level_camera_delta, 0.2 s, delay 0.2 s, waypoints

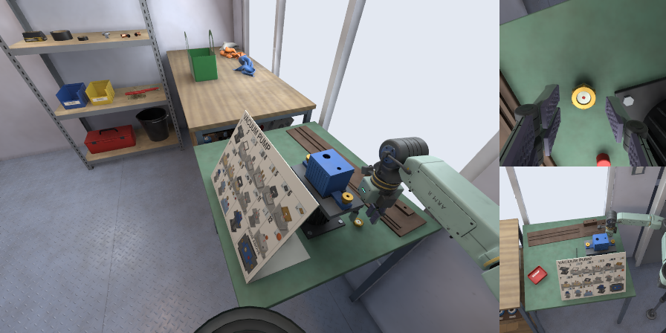R 348 536 369, 0 100 0, -100 0 -5, 48. Base. Head 0 42. Camera 586, 0 67 74, 100 0 0

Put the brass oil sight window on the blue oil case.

R498522502500502500500 B500500500 E499500
